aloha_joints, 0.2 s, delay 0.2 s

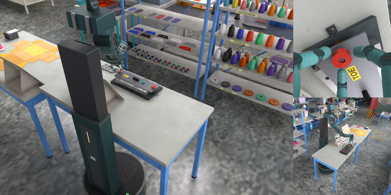R joints -27 36 54 32 -91 89, 500 257 81, 6 -12 -99, 48 -87 13, 44, tips 0 -30 152, 26 15 152, -26 15 152. Torso joints 823. Base. Camera -881 -896 1204, 66 42 -62, 53 -85 -1
[-0.468, 0.631, 0.946, 0.566, -1.596, 1.545, 0.30, 0.000, -0.030, 0.152, 0.026, 0.015, 0.152, -0.026, 0.015, 0.152, 0.823, 0.000, 0.000, 0.000]

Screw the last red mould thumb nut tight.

[-0.502, 0.817, 0.584, 0.329, -1.867, 0.638, 0.30, 0.000, -0.030, 0.152, 0.026, 0.015, 0.152, -0.026, 0.015, 0.152, 0.823, 0.000, 0.000, 0.000]
